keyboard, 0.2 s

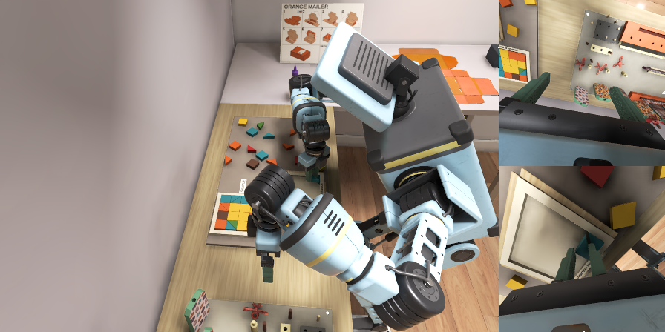R 183 973 918, 0 100 -1, 78 0 63, 24. L 15 707 439, 0 100 0, -11 0 -99, 110. Base. Camera 1831, -3 70 71, 100 4 0

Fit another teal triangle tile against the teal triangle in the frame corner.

R> d1 f7 w1 x8
